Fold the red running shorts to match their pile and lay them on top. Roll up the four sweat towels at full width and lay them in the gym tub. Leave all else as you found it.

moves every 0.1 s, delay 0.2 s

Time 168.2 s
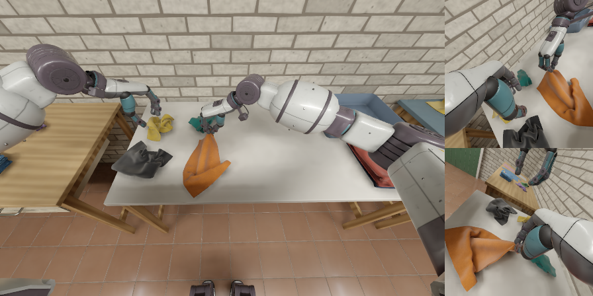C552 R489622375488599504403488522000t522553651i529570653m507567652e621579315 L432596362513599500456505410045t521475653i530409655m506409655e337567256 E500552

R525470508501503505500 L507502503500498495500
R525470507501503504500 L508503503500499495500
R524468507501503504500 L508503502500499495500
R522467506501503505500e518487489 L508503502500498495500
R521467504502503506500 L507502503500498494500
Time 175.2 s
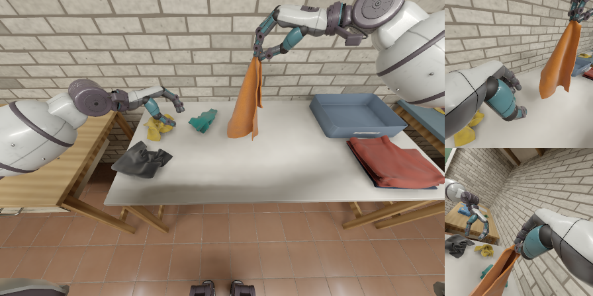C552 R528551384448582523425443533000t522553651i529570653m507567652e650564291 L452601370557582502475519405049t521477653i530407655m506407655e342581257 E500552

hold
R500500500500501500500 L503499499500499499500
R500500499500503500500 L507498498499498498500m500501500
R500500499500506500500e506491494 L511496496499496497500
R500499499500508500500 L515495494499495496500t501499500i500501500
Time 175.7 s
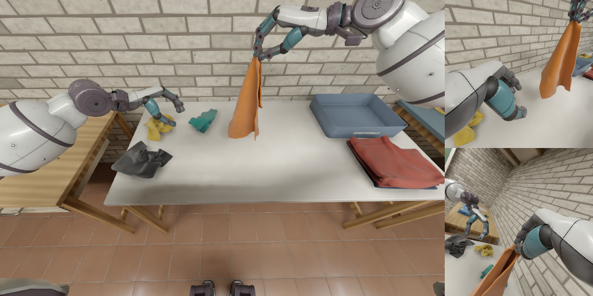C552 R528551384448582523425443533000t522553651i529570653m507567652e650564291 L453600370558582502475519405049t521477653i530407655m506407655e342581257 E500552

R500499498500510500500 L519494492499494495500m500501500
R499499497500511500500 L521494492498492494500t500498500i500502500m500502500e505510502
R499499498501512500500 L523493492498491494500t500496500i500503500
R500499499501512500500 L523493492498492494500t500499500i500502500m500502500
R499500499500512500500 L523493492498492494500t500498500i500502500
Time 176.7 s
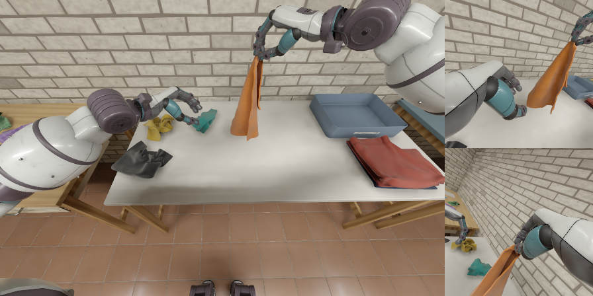C552 R528551384460582540442443559000t522553651i529570653m507567652e655557286 L474593363571569514504515401042t521473653i530411655m506410655e351597261 E500552

R499500499500513500500 L524493492498492494500t500497500i500503500
R499499499500512500500 L523492492498492494500t500499500i500502500m500501500
R499500499500512500500 L523494492498492494500t500497500i500502500m500501500
R499500499500512499500 L524493491498492494500t500499500m500501500
R498500499500512499500 L524493491498492494500m500501500
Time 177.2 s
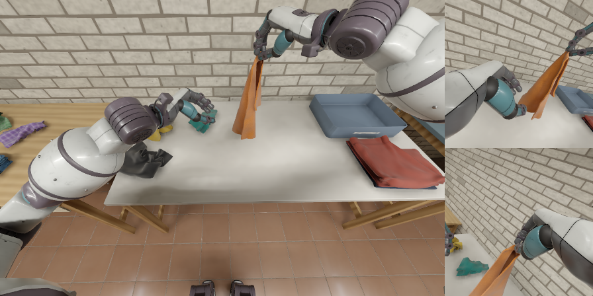C552 R528551384470582548458443570000t522553651i529570653m507567652e653560289 L487589360575561523522510403037t522471653i530414655m506413655e364611266 E500552

R498499499501512500500 L523494492498492494500t500499500m500502500
R498500499500511500500 L521494493498492495500m500501500e534521512
R499500499500510499500 L519494493499493495500i500501500e530516512
R499499499500508499500 L516495495499495496500m500501500e526513509
R499500500500507499500 L513497496499496497500e523511506
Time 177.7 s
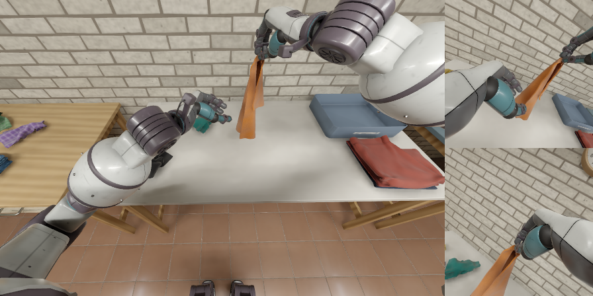C552 R528551384481582554474443578000t522553651i529570653m507567652e647563295 L500585356578554533537504407034t522469653i530415655m506415655e382625272 E500552

R499499500500505500500 L510496496499497498500
R499501500500504500500 L506499497499497499500
R500500500500502499500 L503499499
hold
hold
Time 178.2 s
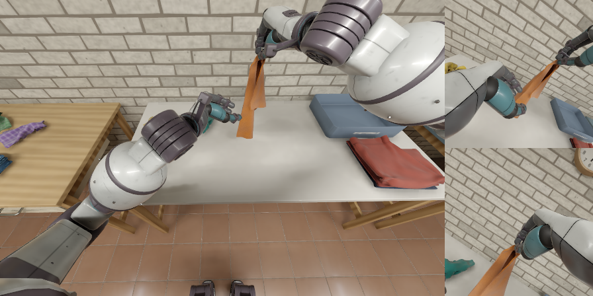C552 R528550384487582556483443580000t522553651i529570653m507567652e643564300 L506583354578550538544500410033t522469653i530416655m506416655e393631276 E500552

hold
hold
hold
hold
hold
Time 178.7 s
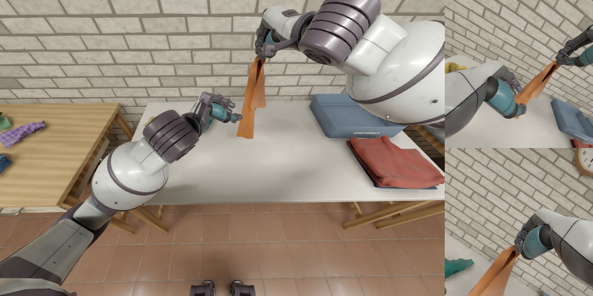C552 R528550384488582556483443580000t522553651i529570653m507567652e643564300 L506583354577550539545500411033t522469653i530416655m506416655e394631276 E500552

hold
hold
hold
hold
hold
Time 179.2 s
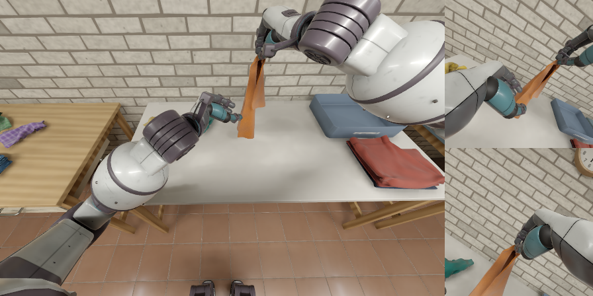C552 R528550384488582556483443580000t522553651i529570653m507567652e643564300 L506583354577550539545500411033t522469653i530416655m506416655e394631276 E500552

hold
hold
hold
hold
hold
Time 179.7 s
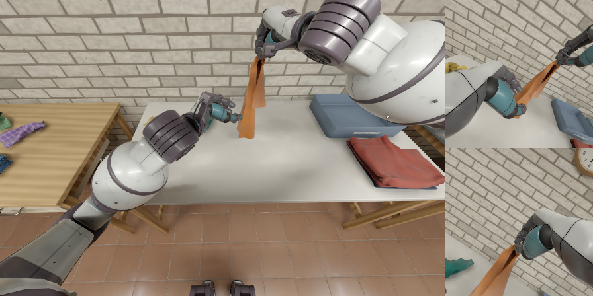C552 R528550384488582556483443580000t522553651i529570653m507567652e643564300 L506583354577550539545500411033t522469653i530416655m506416655e394631276 E500552

hold
hold
hold
hold
hold
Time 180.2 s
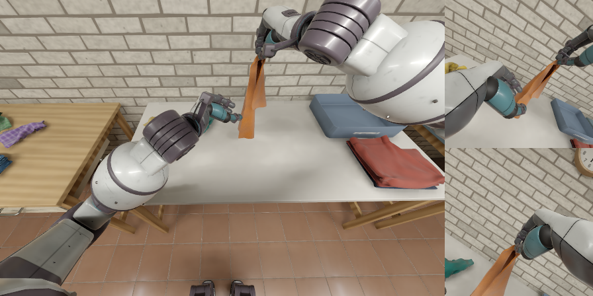C552 R528550384488582556483443580000t522553651i529570653m507567652e643564300 L506583354577550539545500411033t522469653i530416655m506416655e394631276 E500552

hold
hold
hold
hold
hold
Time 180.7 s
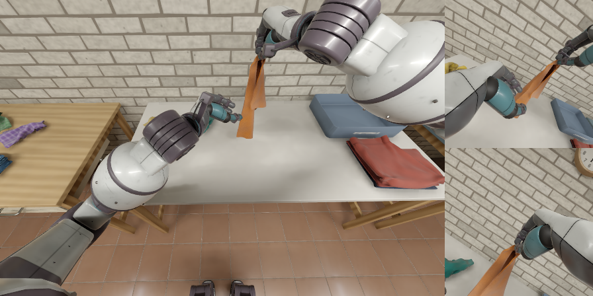C552 R528550384488582556483443580000t522553651i529570653m507567652e643564300 L506583354577550539545500411033t522469653i530416655m506416655e394631276 E500552

hold
hold
hold
L503501502t500499500
L505502505500498500500
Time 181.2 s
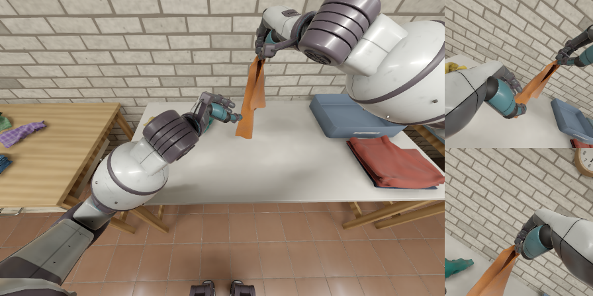C552 R528550384488582556483443580000t522553651i529570653m507567652e643564300 L506583354577550539545500411033t522469653i530416655m506416655e394631276 E500552

L508504508500496500500i500501500
L510505510500496500500
L511505511500496500500t500499500i500501500m500501500
L511504511500495500500t500498500i500501500m500502500
L511505510500495500500t500496499i500503499
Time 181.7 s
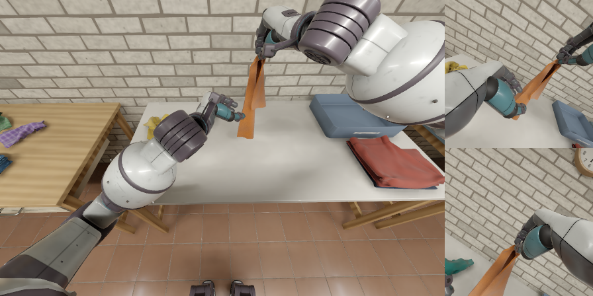C552 R528550384488582556483443580000t522553651i529570653m507567652e643564300 L509585357576550542548500412032t522468653i530416655m506416655e399633278 E500552

L511505510500495500500t499498500i500501500e517503506
L511504511500495500500e517502507
L511504511500495500500e518503507
R500501500 L512505510500496500500
L512504510500497500500
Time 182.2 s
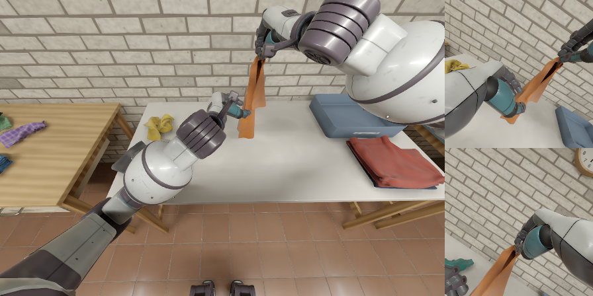C552 R528550384488582556483443580000t522553651i529570653m507567652e643564300 L515587364572550548556500417027t521466653i530418655m506418655e409635282 E500552

L512504510
L511504510
L511504510
L512504510
L512504510e508498506
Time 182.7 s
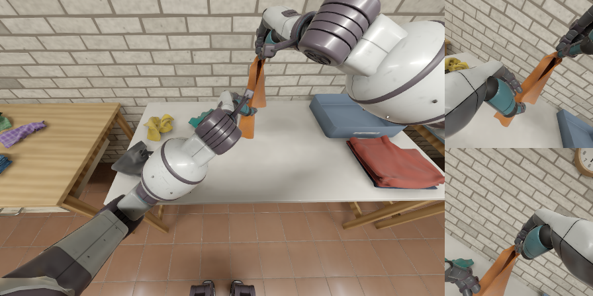C552 R528551384488582556483443580000t522553651i529570653m507567652e643564300 L521590370570550551559500419027t521466653i530418655m506418655e418636284 E500552

L512503510e508498507
L510503508e508499505
L509503506e507500503
L507501505
L505501504
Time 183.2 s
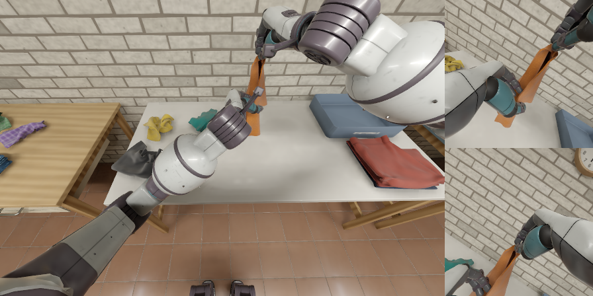C552 R528551384488582556483443580000t522553651i529570653m507567652e643564300 L527592375570550551559500419027t521466653i530418655m506418655e422636287 E500552

hold
hold
hold
hold
hold
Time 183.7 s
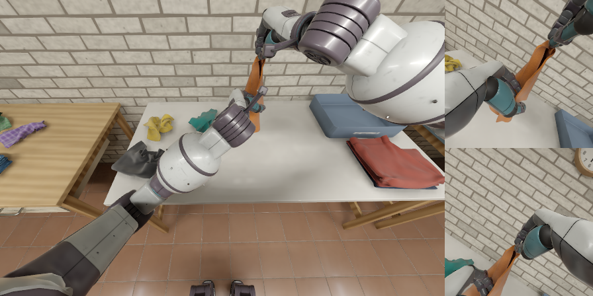C552 R528551384488582556483443580000t522553651i529570653m507567652e643564300 L529592377570550551559500420027t521466653i530418655m506418655e424635288 E500552

hold
hold
hold
hold
hold
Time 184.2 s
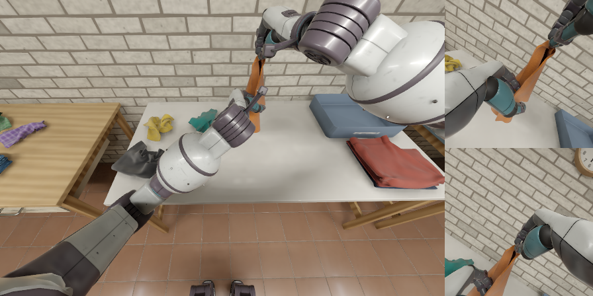C552 R528551384488582556483443580000t522553651i529570653m507567652e643564300 L529592377570550551559500420027t521466653i530418655m506418655e424635288 E500552

hold
hold
hold
hold
hold
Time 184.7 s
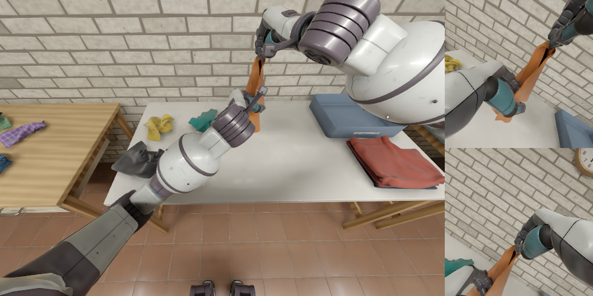C552 R528551384488582556483443580000t522553651i529570653m507567652e643564300 L529592377570550551559500420027t521466653i530418655m506418655e424635288 E500552

hold
hold
hold
Lt500499500
Li500501500
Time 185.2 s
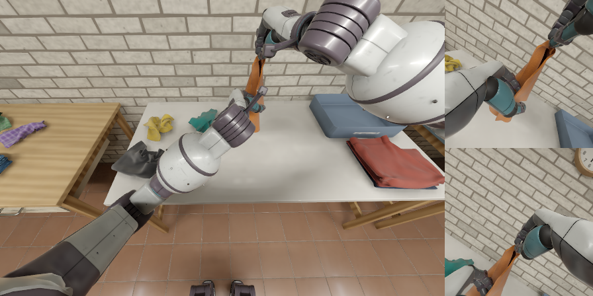C552 R528551384488582556483443580000t522553651i529570653m507567652e643564300 L529592377570550551559500420027t521466653i530418655m506418655e424635288 E500552

L500501501t501493498i500505499m500502499
L500501502t500498500i500502500m500501500
Lt500496500i500504500m500505500
L500500501i500503501
L500501501t500496500i500505500m500505500
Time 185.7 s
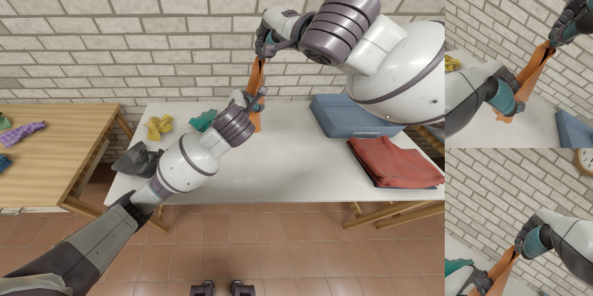C552 R528551384488582556483443580000t522553651i529570653m507567652e643564300 L529592377570550551559500420021t522461652i530421654m506419654e424635288 E500552

L500501502t500496500i500505500m500505500
Lt500495499i500505499m500502500
L500500501t501485495i500510496m500505498
L500500501t500499500i500502500m500502500
L500500502t499501501i500501501m500504500
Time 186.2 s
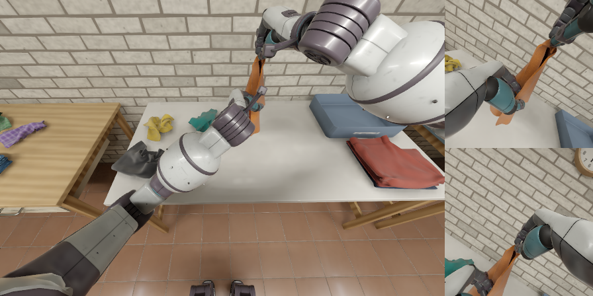C552 R528551384488582556483443580000t522553651i529570653m507567652e643564300 L529593378570550551559500420010t522457653i530427655m506426654e424635288 E500552

Lt499507502i500495501m500503501
Lm500504500
L500501500m500505500
Lm500505500
L500500500i500499500m500505500
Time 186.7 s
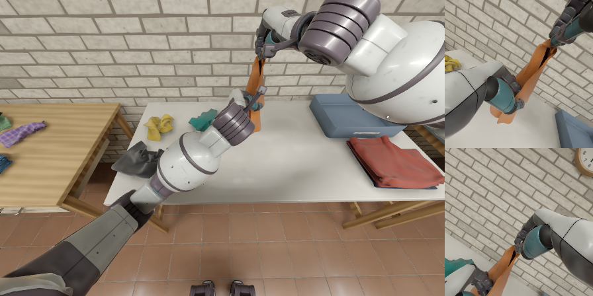C552 R528551384488582556483443580000t522553651i529570653m507567652e643564300 L529593378570550551559500419008t521457653i530427654m506431654e424635288 E500552

Lm500505500
Lt501494499i500502500m500501500
Lt502482494i500510497m500504497
Lt503471489i500517494m501507495
Lt503472488i500518493m501509495
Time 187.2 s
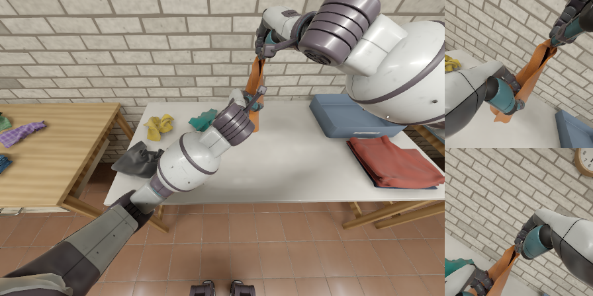C552 R528551384488582556483443580000t522553651i529570653m507567652e643564300 L529593378570550551559500420005t521458653i530426654m506438654e424635288 E500552

hold
hold
Lm501510495
Lt502474488
Lt502474489
